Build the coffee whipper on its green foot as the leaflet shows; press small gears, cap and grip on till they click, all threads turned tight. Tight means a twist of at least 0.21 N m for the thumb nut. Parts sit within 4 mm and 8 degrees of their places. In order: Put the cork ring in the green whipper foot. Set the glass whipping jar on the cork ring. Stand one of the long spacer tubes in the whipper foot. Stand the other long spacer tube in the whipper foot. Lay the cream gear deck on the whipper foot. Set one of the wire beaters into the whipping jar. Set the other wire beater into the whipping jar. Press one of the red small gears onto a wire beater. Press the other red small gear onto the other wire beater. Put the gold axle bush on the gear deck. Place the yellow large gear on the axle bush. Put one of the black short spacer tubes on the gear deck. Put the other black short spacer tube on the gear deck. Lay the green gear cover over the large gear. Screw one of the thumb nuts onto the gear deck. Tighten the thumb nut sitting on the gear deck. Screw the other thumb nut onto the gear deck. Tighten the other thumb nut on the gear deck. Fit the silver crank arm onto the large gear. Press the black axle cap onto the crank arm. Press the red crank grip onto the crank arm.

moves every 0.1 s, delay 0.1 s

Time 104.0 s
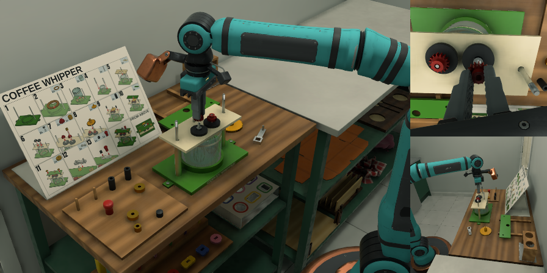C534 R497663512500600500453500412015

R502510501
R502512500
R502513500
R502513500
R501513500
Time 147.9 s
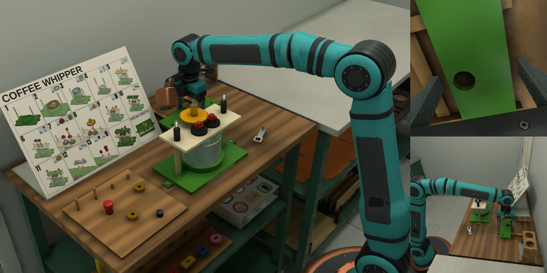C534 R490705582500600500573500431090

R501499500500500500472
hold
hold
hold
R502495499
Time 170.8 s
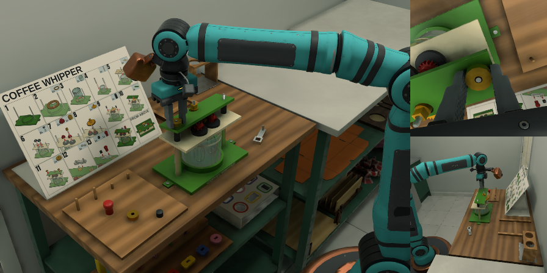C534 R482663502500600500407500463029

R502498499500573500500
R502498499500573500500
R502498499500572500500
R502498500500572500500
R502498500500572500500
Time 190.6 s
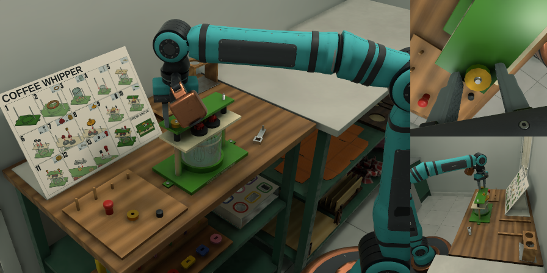C534 R483663502500600500599500511040

hold
hold
R502498500500504500500
R502498500500523500500
R502498500500545500500
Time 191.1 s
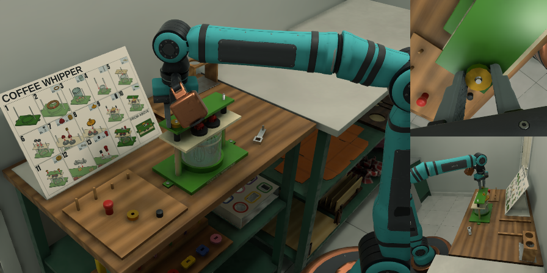C534 R482663502500600500599500510029

R502498500500563500500
R502498500500572500500
R502498500500575500500
R502498500500576500500
R502498500500576500500
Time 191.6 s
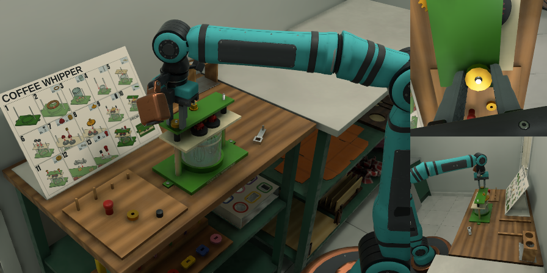C534 R482664502500600500574500432029

R502498500499577500500
R502498500499577500500
R502498500499577500500
R502498500500576500500
R502498500500576500500
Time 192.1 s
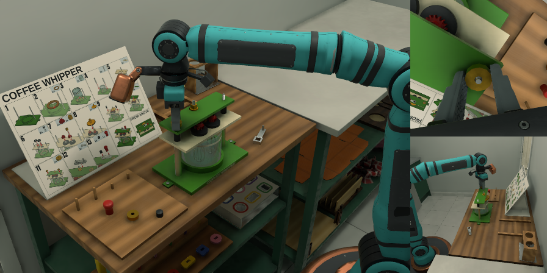C534 R482664502500600500480500402029

R502498500500576500500
R502498500500577500500
R502498499500577500500
R502498499500576500500
R502498499500576500500
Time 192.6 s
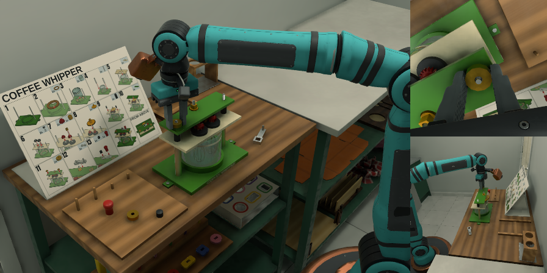C534 R482664502500600500406500467029

R502498499500576500500
R502498500500577500500
R502498500500573500500
R502498500500554500500
R502498500500532500500
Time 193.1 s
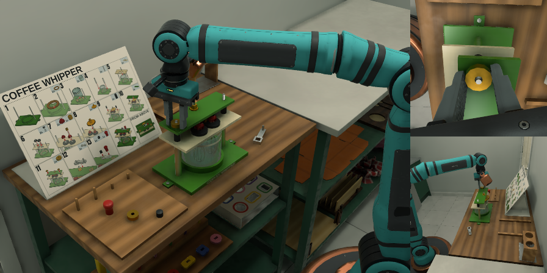C534 R482664502500600500422500562028

hold
hold
hold
hold
R502498499500501500513
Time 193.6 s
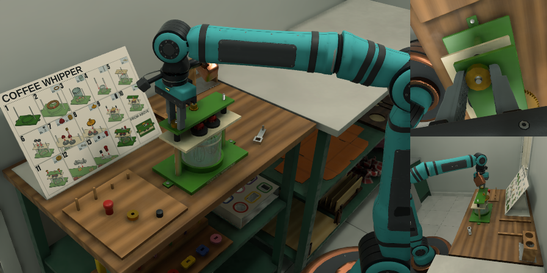C534 R483664502500600500434499575027

hold
hold
hold
R501498500
R501493500
R501485500
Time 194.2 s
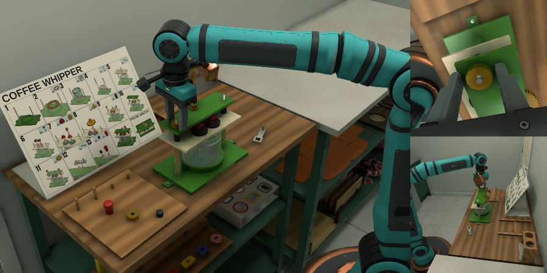C534 R483663502500600500434500575040

R501473499
R500463498500497500506
R497464492500490500500
R492473486500482500500
R486495476500469500500
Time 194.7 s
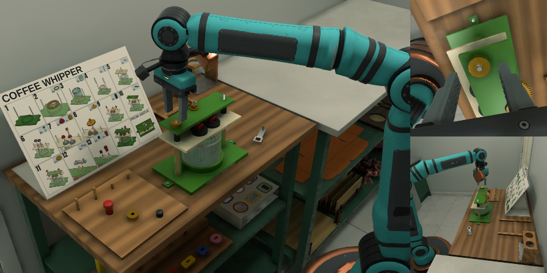C534 R482653501500600500431500572046

R481516468500459500500
R477535461500450500500
R475545458500445500500
R474550456499442500500
R473553455499441500500
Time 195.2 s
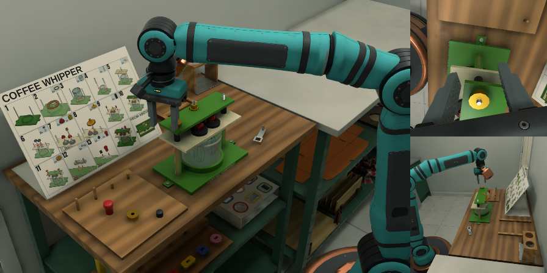C534 R473662488500600501402500521046

R473554455499441501500
R474554455500441501500
R474554455500442501500
R475553456500444501500
R477548461499450501500
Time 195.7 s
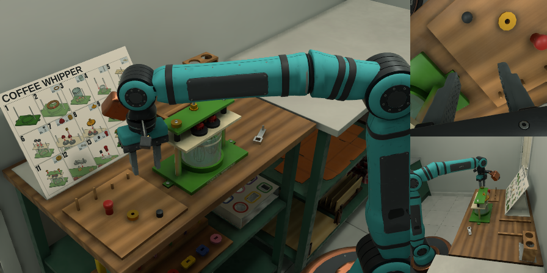C534 R462683471501600501416501445046

R481543468499458501500
R487533478499471501500
R492523486499482501500
R497512493
hold
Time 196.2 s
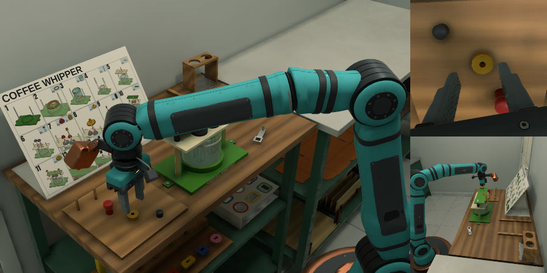C534 R455698461500600500451500413046

R501502498500499500500
R501500499
hold
hold
R501503500
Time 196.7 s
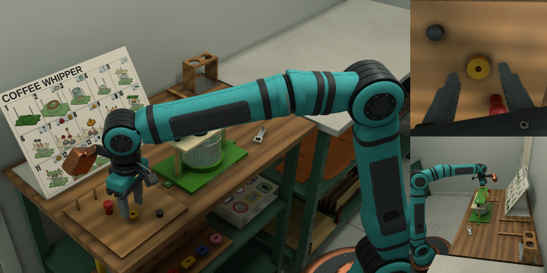C534 R455699461500600500452500412046

R501508500
R501514500
R501516500
R502513500
R502509500
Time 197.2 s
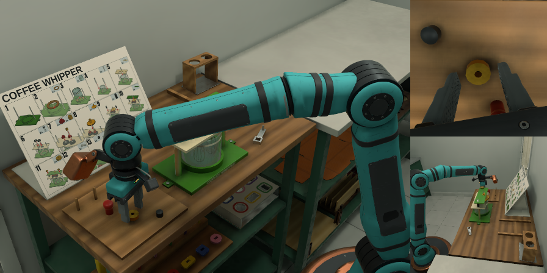C534 R455704461500600500452500412046

hold
R501501500500500500472
hold
hold
hold
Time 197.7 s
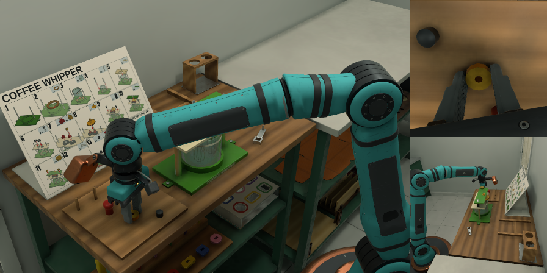C534 R455705461500600500452500412029

R502498500500499501500
R503493501500498501500
R505487504500495500500
R509475510500489500500
R514465517500482500500
R520454525500474500500
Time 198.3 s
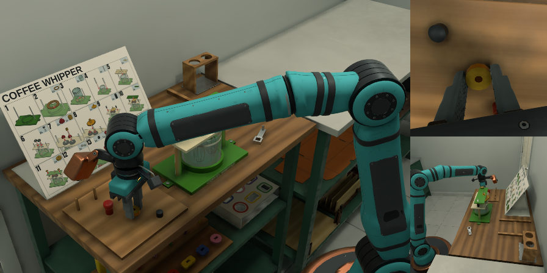C534 R457700463500600500461500408029

R526447531500468500500
R529442535500463500500
R530441538500461500500
R531441539500460500500
R531441539500459500500
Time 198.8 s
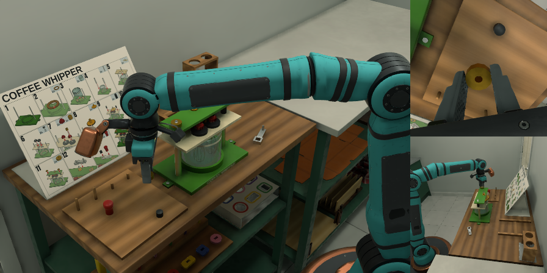C534 R467679476500600500508500400029

R531442539500459500500
R532444540501458500500
R533450542501456500500
R536459544501453500500
R539470548500449499500
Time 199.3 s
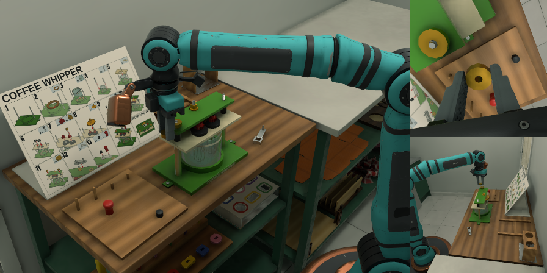C534 R480659492499600500561501421029

R541481552500446499500
R543489555501443499500
R544494556501441500500
R546496557501440500500
R546498557501440500500
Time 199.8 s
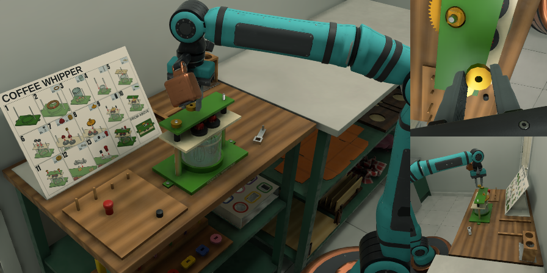C534 R496654512499600500599501486029

R545498557501441499500
R543499555501443499500
R538501549501449499500
R533503541501458499500
R524506528501470499500
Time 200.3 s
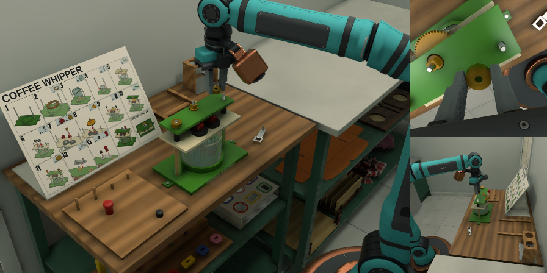C534 R512654532499600499583501556029

R515506518501482499500
R508505509501491500500
hold
hold
hold
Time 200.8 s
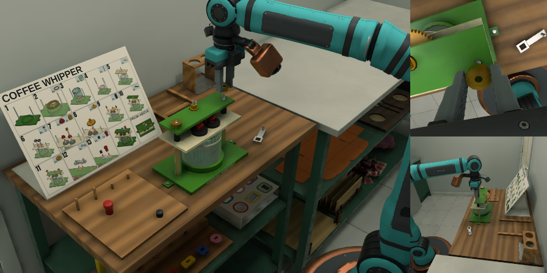C534 R515656537500600500573500569029

hold
R501500499
R501502499
R501506499
R501509499
R501511499
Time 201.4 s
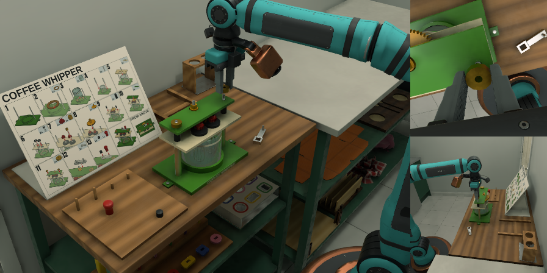C534 R515658537500600500573500569029

R501511499
R501511499
R501510500500503500500
R501506500500522500500
R501503500500544500500
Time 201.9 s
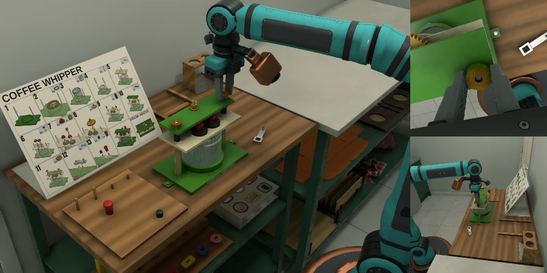C534 R515662537500600500576500565029

R502501500500562500500
R502501500500571500500
R501501500500574500500
R501501499500575500500
R501501499500575500500
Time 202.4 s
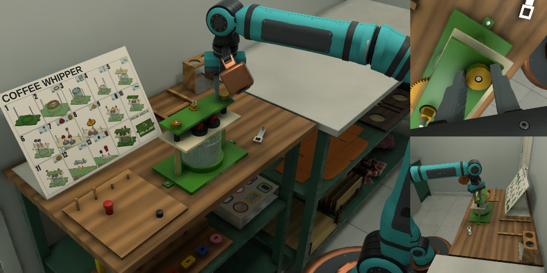C534 R515662537500600500598500481029

R501501499500575500500
R501501500500575500500
R501501500500575500500
R501501500500575500500
R501501500500575500500
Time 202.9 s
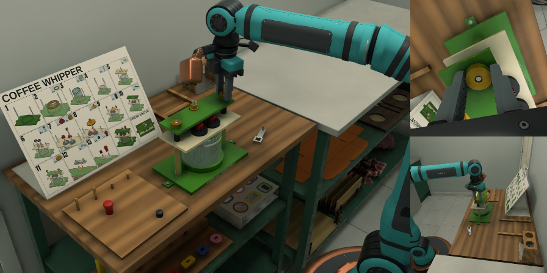C534 R515662537500600500537500407029

R501501500500576501500
R501501500500576501500
R501501500500576500500
R501501500500575500500
R501500500500575500500
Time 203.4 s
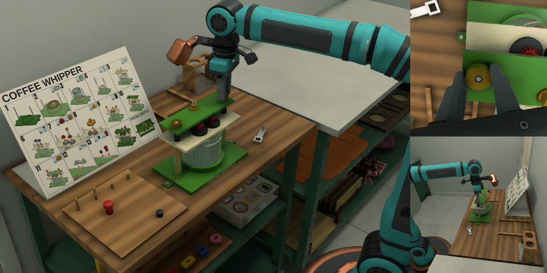C534 R515662537500600500441500420029

R501500500500575500500
R501500500500575500500
R501500500500576500500
R501500500500576500500
R501500500500576500500
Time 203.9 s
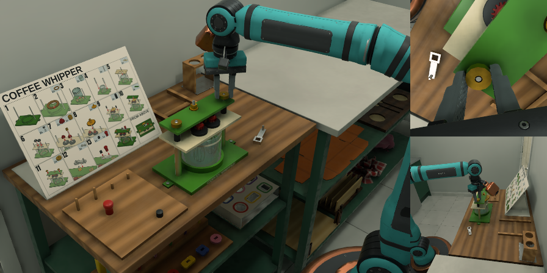C534 R515662537500600500400500507029

R501500500500575500500
R502500500500575500500
R502500500500575499500
R502500500500575499500
R502500500500575499500
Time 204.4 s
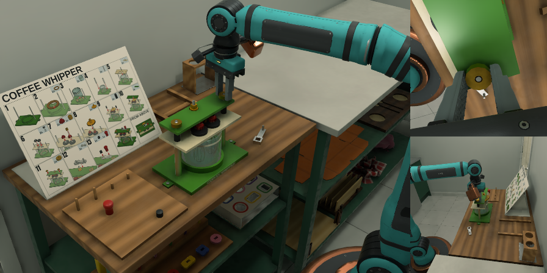C534 R515662537499600500453500588029

R502500500500572500500
R502500500500553500500
R502500500500531500500
hold
hold
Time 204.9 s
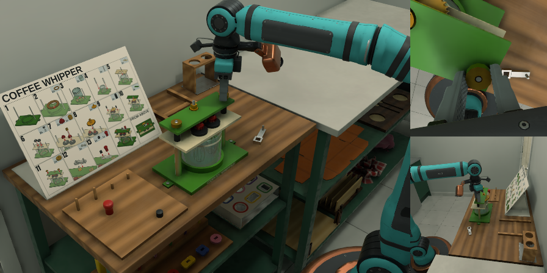C534 R515662537499600500516500599029

hold
hold
R502500500500501499512
hold
hold
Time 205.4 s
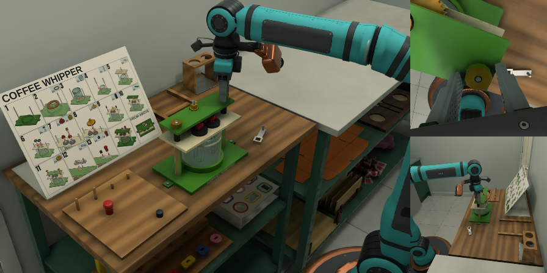C534 R515663537500600500518500598041

R501499499
R501499499500499500500
R501499499500492501500
R501499499500481501500
R501499500500462500500
R501499500500445500500
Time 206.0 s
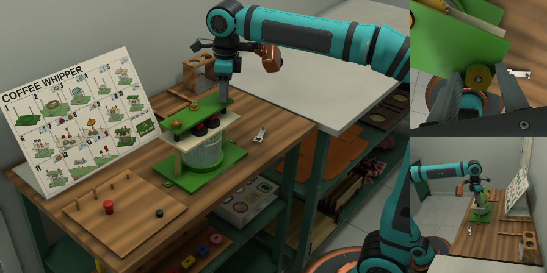C534 R515663537500600500507500600041

R501499500500433500500
R501499499500427500500
R502498499500425500500
R501499499500424500500
R501499500500424501500
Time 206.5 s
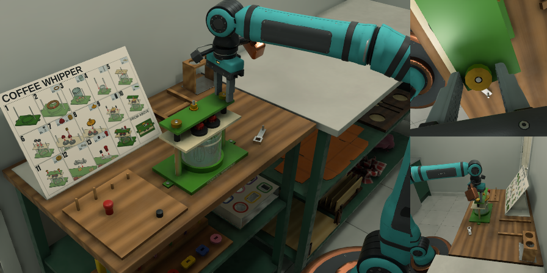C534 R515663537500600500426501568041

R501499500500424501500
R501498500500424501500
R502498499501424501500
R501499499500424501500
R502499499500424501500
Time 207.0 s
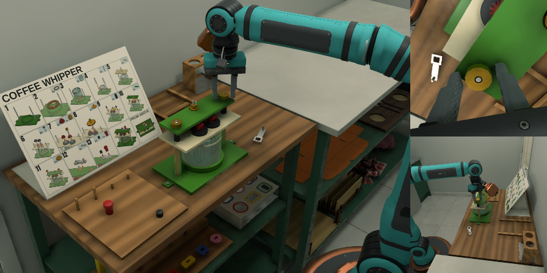C534 R515663537500600500404500472041

R501499500500424501500
R501499500500424501500
R501499500500424500500
R502499500500424500500
R502499500500424500500
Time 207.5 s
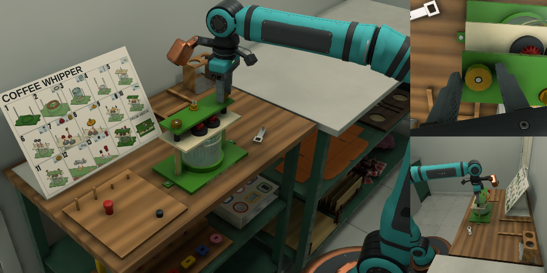C534 R515663537500600500475500403041

R502498500500424500500
R501498499500424500500
R501499499499424500500
R501499499499424500500
R501499500500424500500
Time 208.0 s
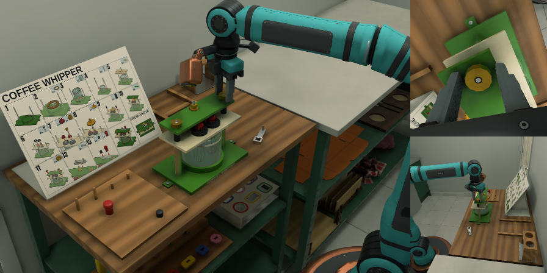C534 R515663537500600500570501428041

R501499500500424500500
R501499500500423500500
R501499500500424499500
R501499500500427499500
R501499500500447499500
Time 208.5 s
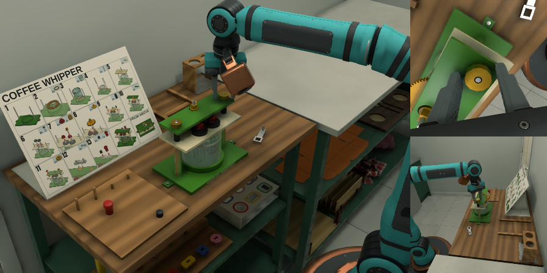C534 R515663537499600500597501523041

R501499499500469500500
hold
R501498499500496500478
hold
hold
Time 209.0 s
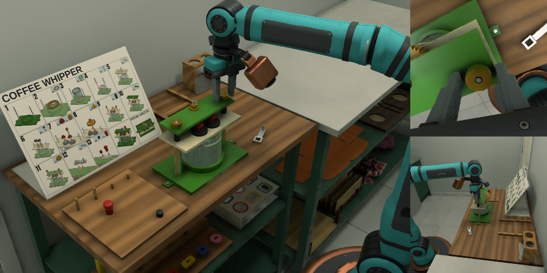C534 R515663537500600500582500557029

hold
R501499500501504500500
R501499500501522500500
R501499500500543500500
R501499500500560500500
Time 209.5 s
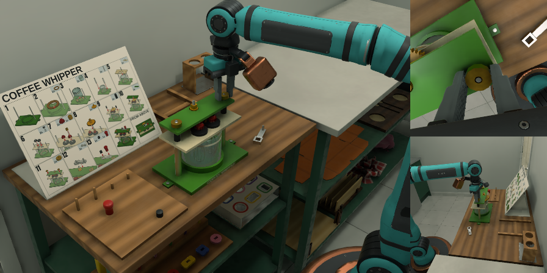C534 R515663537500600500591500541029

R501499500500568500500
R501498500500571500500
R501498500500572500500
R502498500500573500500
R502498500500573500500
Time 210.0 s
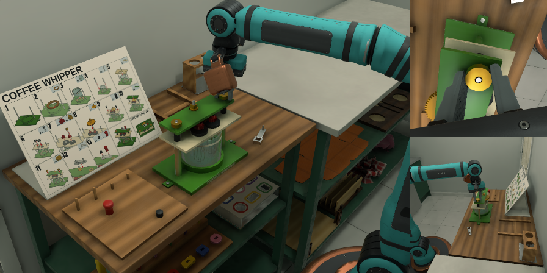C534 R515663537500600500587500451029

R502498500500573500500
R502498500500573500500
R502498500500573500500
R502498500500572500500
R502498500500572500500
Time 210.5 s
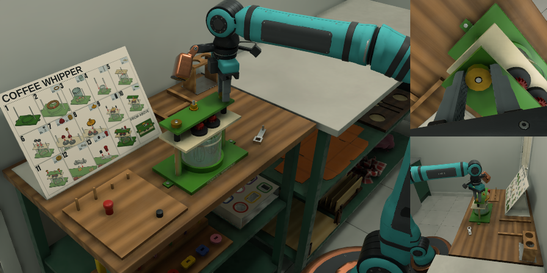C534 R515663537500600500507500400029

R502498500500572500500
R502498500500573500500
R502498500500573500500
R502498500500573500500
R502498499500573500500
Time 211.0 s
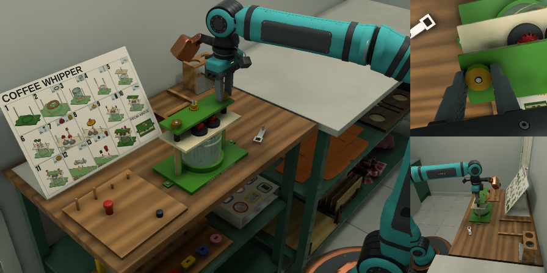C534 R515663537500600500421500439029

R502498499500573500500
R501498499500573500500
R501498500500572500500
R501498500500572500500
R501498500500572500500
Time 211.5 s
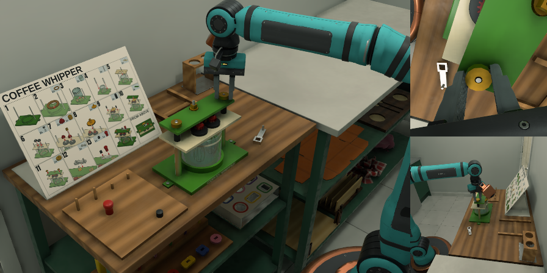C534 R515663537500600500405500531029

R501498500500573500500
R501498500500573500500
R501498500500573500500
R501498500500573500500
R501498500500569500500
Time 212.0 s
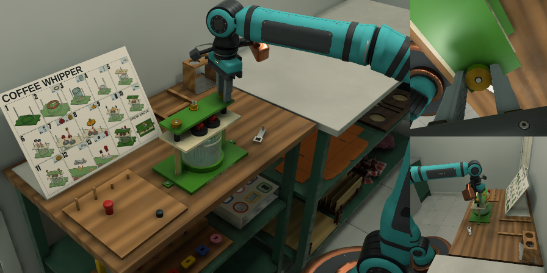C534 R515663537500600500474500596029

R501498500500551500500
hold
hold
R501497500500504500500
hold
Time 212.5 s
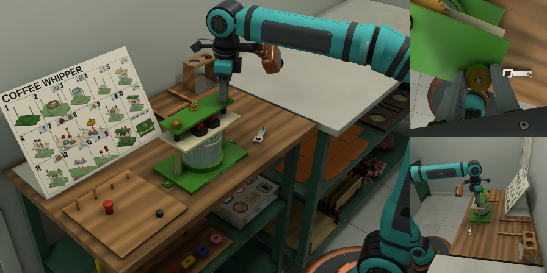C534 R515663537500600500518500598029

hold
hold
R501497500500499500511
hold
hold
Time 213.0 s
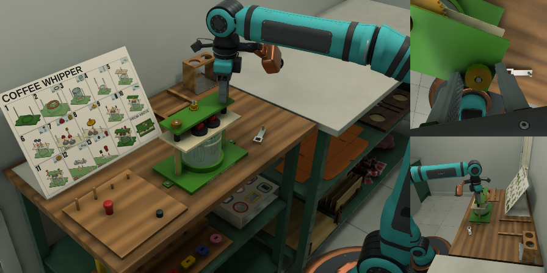C534 R515662537500600500518500598040

R501499499500500500500
R502499499500499500500
R502500499500492500500
R502500499500481500500
R501500500500463500500
R501500500500445500500
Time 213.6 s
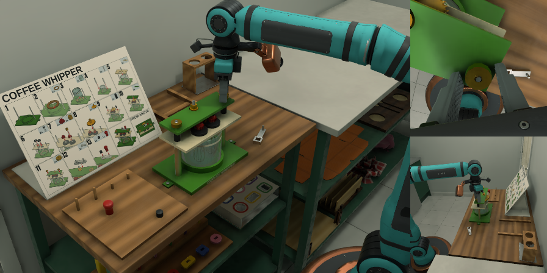C534 R515663537500600500507500600040

R501499500500433501500
R501499499500427501500
R501499499501425501500
R501499499501424501500
R501499500501424500500
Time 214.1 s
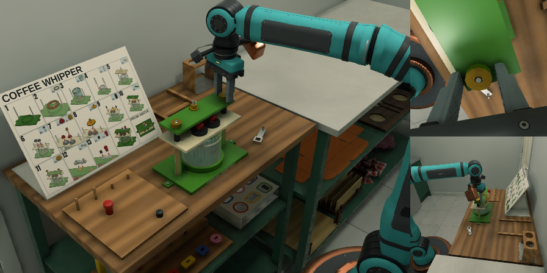C534 R515663537500600500426500568040

R502499500500424500500
R501499500500424500500
R501499499500424501500
R501498499500424501500
R502498499500424501500
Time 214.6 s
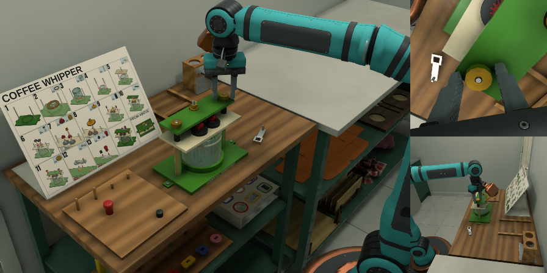C534 R515663537500600500404500472040

R502498500500424501500
R502499500500424501500
R501499500500424500500
R501499500500424500500
R501499500500423500500
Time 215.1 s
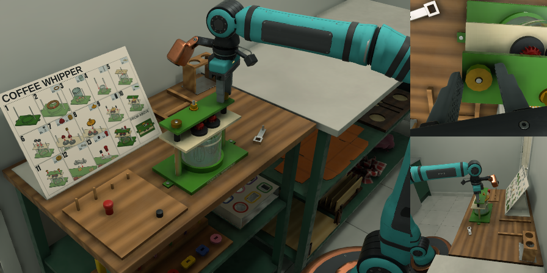C534 R515663537500600500475500403040

R501499500500423500500
R501499499500424500500
R501499499499424500500
R501499500499424500500
R501499500500424500500
